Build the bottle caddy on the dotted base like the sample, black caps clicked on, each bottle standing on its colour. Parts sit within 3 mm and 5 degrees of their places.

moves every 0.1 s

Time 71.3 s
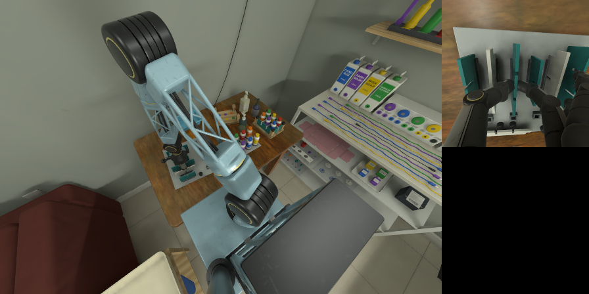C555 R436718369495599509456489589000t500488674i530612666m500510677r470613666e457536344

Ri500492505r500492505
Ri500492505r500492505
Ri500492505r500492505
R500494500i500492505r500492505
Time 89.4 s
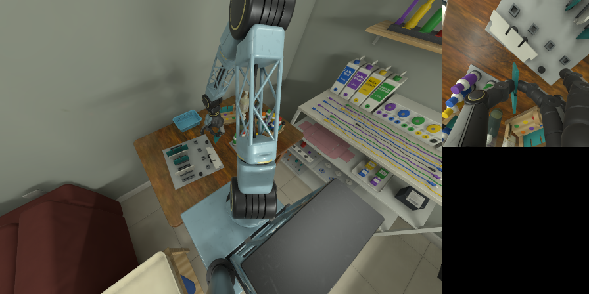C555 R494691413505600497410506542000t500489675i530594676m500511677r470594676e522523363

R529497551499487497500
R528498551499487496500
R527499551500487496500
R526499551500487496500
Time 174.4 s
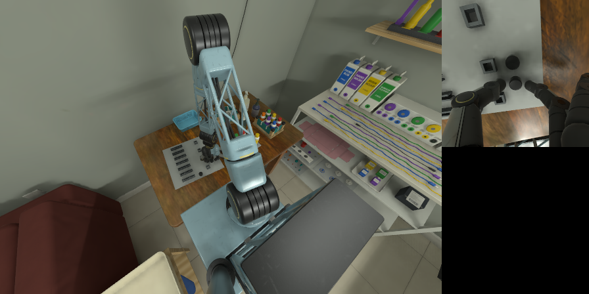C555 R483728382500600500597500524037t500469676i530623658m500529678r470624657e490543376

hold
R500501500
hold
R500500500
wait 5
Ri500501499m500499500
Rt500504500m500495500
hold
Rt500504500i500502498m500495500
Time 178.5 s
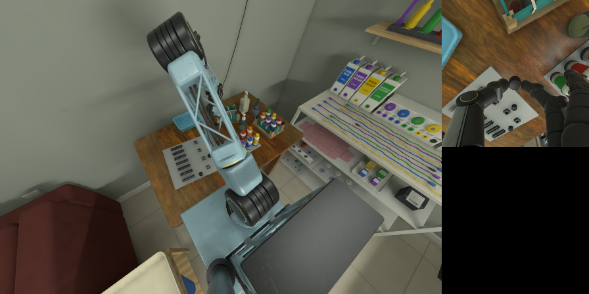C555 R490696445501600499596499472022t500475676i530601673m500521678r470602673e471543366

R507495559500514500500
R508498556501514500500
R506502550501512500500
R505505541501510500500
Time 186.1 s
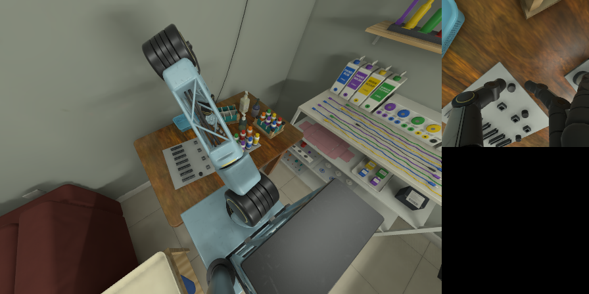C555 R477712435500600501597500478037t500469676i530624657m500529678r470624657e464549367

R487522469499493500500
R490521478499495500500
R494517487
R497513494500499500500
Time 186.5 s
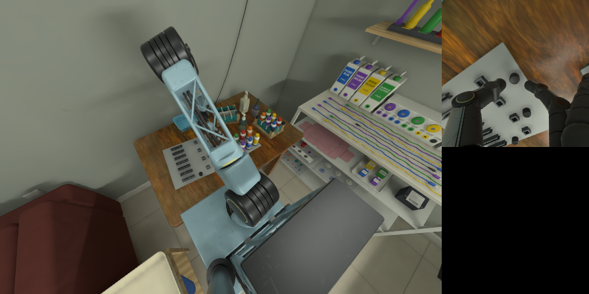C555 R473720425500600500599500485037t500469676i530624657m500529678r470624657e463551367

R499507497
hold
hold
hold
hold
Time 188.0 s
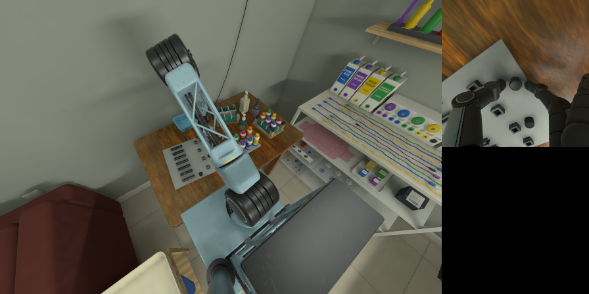C555 R472728424500600500599500485036t500469676i530624657m500529678r470624657e463556372

Rt500505500m500495500
Rm500495500
Rt500505500m500495500
Rt500505500m500495500
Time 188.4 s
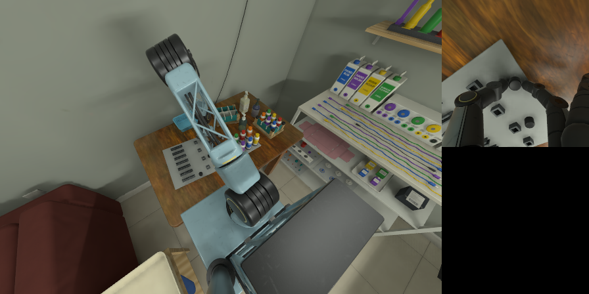C555 R472728424500600500599500485025t500474676i530624657m500522678r470624657e463556372

Rt500505500m500495500
Rt500501500m500498499
Rt500504498i500498502m500493497r500496503
Ri500493506m500492497r500493506
Rt500506498i500491507r500492506
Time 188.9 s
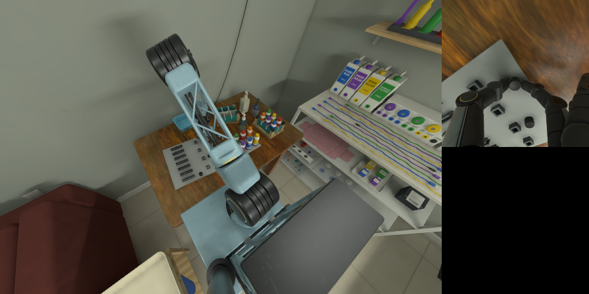C555 R472728424500600500599500485023t500475676i530622659m500521678r470621660e463556372

Ri500491507r500492506
Rt500505499i500492506m500492498r500492506
Ri500492505r500492505
R500499500i500493504r500492505
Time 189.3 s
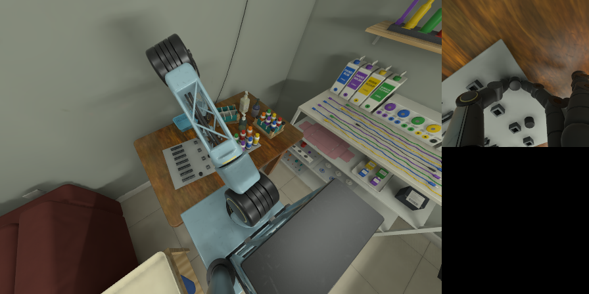C555 R472728424500600500599500485023t500475676i530611668m500521678r470611667e463556372

R500491501i500495503r500492505
R500482503500499500500i500494504r500494504
R502470510500496500500i500494503r500494503
R504464519500491500500
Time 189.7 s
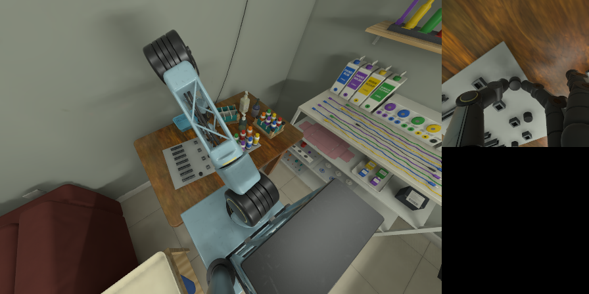C555 R472721425500600500599500488023t500475676i530603673m500521678r470602673e463552369

R507463532500487500500
R508466540499483500500
R509472544499482500500
R508477544500481500500
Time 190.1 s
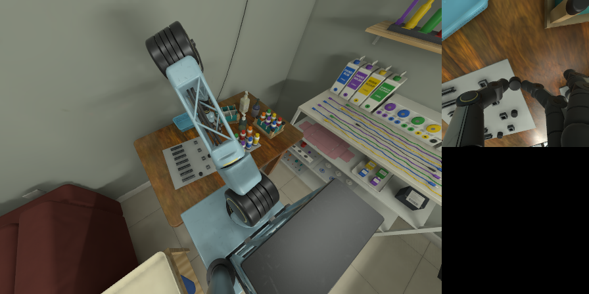C555 R475707440500600500600500509023t500475676i530601673m500521678r470600673e468548368

R508481544500481500500
R508483544500481500500
R509486545501481500500
R509488544501481500500
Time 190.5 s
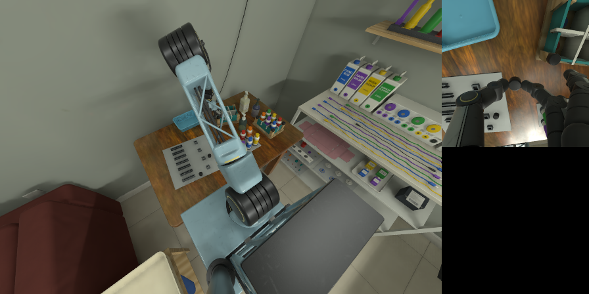C555 R478700458500600500594500535023t500475676i530601673m500521678r470600673e474551375

R509489544501482500500
R508490544500482500500
R508493544500481500500
R508494544501481500500
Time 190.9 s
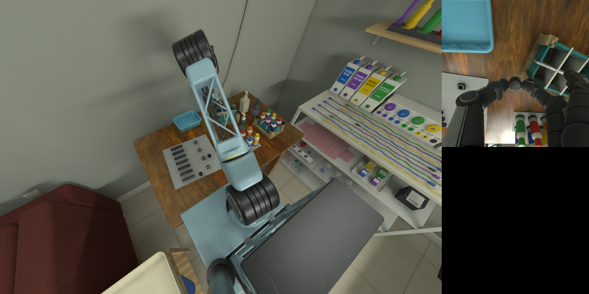C555 R482696476501600500581499558023t500475676i530601673m500521678r470600673e480557383

R508496543501482501500
R508497543501482501500
R509500540501483500500
R507502535501485500500
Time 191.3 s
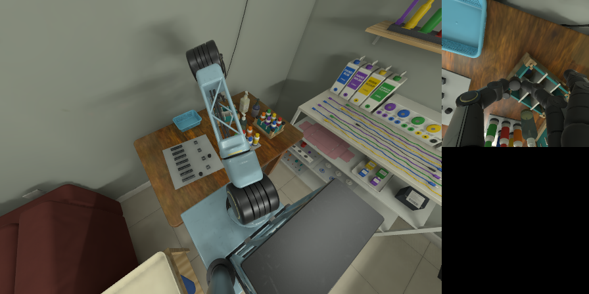C555 R485695493500600501564499577023t500475676i530601673m500521678r470600673e487567392

R505504528501488500500
R504507523501491501500
R503509515501494500500
R502509508500496500500
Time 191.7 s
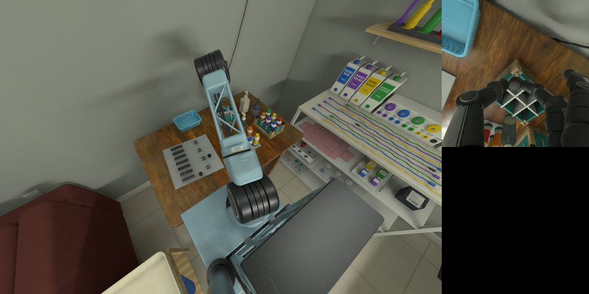C555 R487698502500600501553499585023t500475676i530601673m500521678r470600673e492577398

hold
R500502501
hold
hold
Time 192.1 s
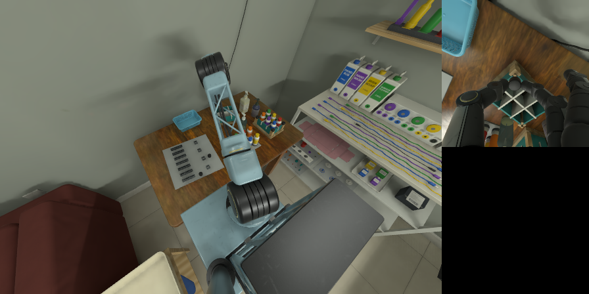C555 R487699503500600501551499586023t500475676i530601673m500521678r470600673e492578399

R500509500
R500517501
R500520500
R500515500
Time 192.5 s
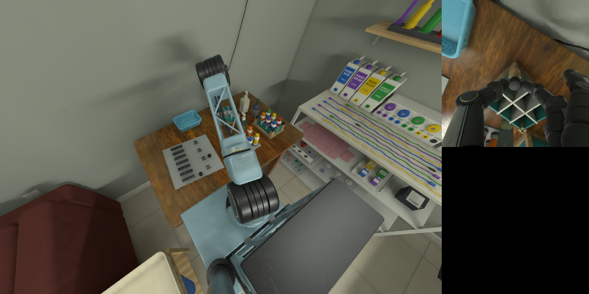C555 R487704503500600501551499586023t500475676i530601673m500521678r470600673e492581400

R500508499
R500504500
hold
hold
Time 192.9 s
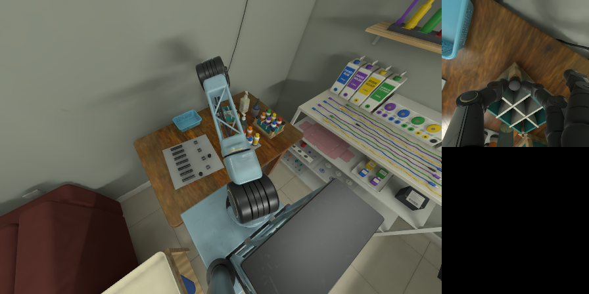C555 R487707503500600501551499586023t500475676i530601673m500521678r470600673e492583401

hold
R500501500
R500503500
R500505500
R500505500
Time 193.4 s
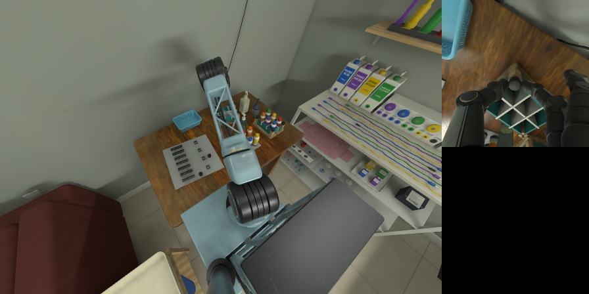C555 R487708503500600501551499586023t500475676i530601673m500521678r470600673e492583401

R500505500
R500504500
hold
hold
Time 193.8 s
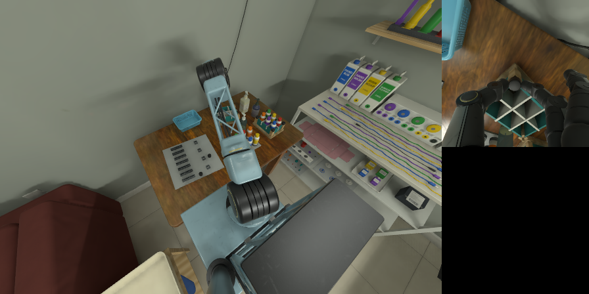C555 R487709503500600501551499586023t500475676i530601673m500521678r470600673e492584401

Rt500509497i500501499m500488496r500502499
Rt500520492i500504498m500471487r500505498
R500502500t500532485i500503499m500454474r500503499
R500503500t500536481i500498501m500448466r500498501
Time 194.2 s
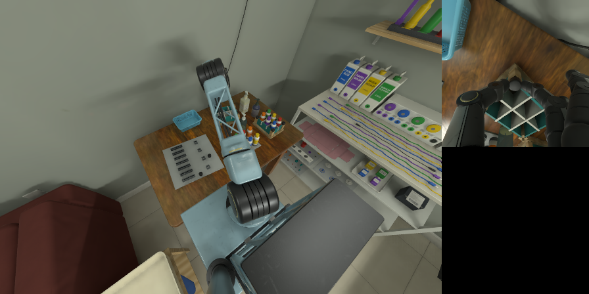C555 R487709504500600501551499586020t500477675i530604672m500520678r470604672e492585401

R500505500i500494503m500448466r500494503
R500506500i500493503r500494503
R500507499i500495503r500495502
R500508499m500447466r500496502
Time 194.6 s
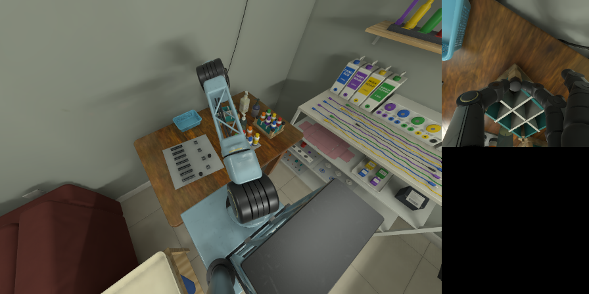C555 R487710504500600501551499586019t500478674i530597675m500521678r470597675e492585402

R500509499
R500510500
R500510500
hold
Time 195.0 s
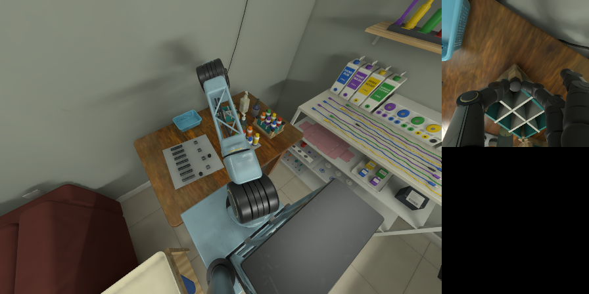C555 R487710504500600502551499586019t500478674i530596676m500521677r470595676e492585402

hold
R501504499t500518493i500499500m500470487
R501500499t500499500i500501500m500499500
R500500500i500501500m500500501
R500500500m500500499
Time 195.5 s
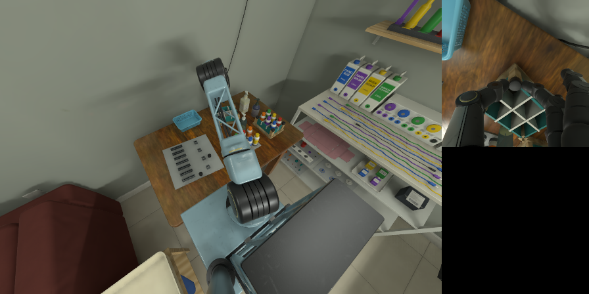C555 R487710503500600501551499586023t500476675i530597676m500522678r470595676e492585401

Rt500500499i500499500m500500499
hold
Rt500497500m500502500
Rt500497500m500503500
Rt500497500
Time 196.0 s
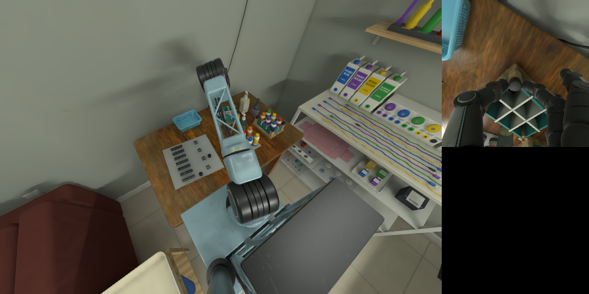C555 R487710503500600501551499586028t500474674i530596676m500525678r470595676e492585401

R500498500t500499500m500501500
R500491499i500514492m500501500r500514492
R500483497t500498501i500517491m500503500r500520489
R498478488500499500500t500497501i500516490r500520488
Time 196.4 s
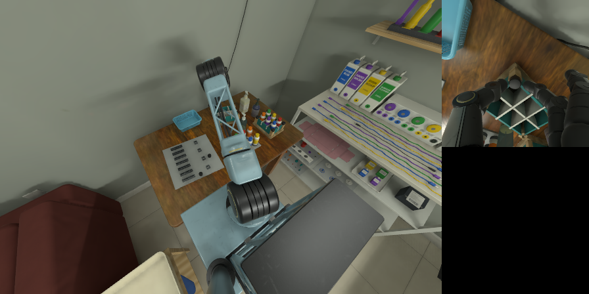C555 R487707503500600501551499586031t500472675i530607670m500527678r470607670e492582400

R496479476500498500500i500515489r500516489
R494483460500497500500i500512490r500510492e488457477
R493488449500496500500i500509493r500507494
R491494443500496500500i500505496
